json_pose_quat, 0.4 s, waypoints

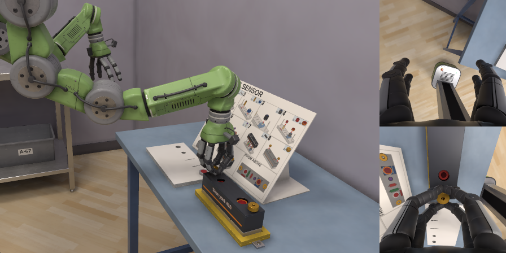R 520 -349 93, 0 0 -100, -100 -3 0, 0, tips 19 -5 146, 18 5 145, -18 7 146, -18 -3 145. L 407 337 192, 19 -10 -98, 28 -95 15, 126, tips 18 74 147, 18 -74 147, -18 -74 147, -18 74 147. Base. Camera -13 -1125 598, 46 80 -38, 88 -47 6
{"right": {"position": [0.520, -0.349, 0.093], "rotation": [0.001, 0.716, -0.698, -0.001], "gripper": 0.000, "thumb": [0.019, -0.005, 0.146], "index": [0.018, 0.005, 0.145], "middle": [-0.018, 0.007, 0.146], "ring": [-0.018, -0.003, 0.145]}, "left": {"position": [0.407, 0.337, 0.192], "rotation": [0.064, 0.983, 0.149, 0.087], "gripper": 0.126, "thumb": [0.018, 0.074, 0.147], "index": [0.018, -0.074, 0.147], "middle": [-0.018, -0.074, 0.147], "ring": [-0.018, 0.074, 0.147]}, "base": [0.000, 0.000, 0.000]}

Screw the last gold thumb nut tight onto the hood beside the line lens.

{"right": {"position": [0.519, -0.349, 0.094], "rotation": [0.001, 0.322, -0.947, -0.002], "thumb": [0.019, 0.018, 0.132], "index": [0.018, -0.026, 0.124], "middle": [-0.018, -0.027, 0.124], "ring": [-0.018, 0.029, 0.124]}, "left": {"position": [0.406, 0.337, 0.191]}}
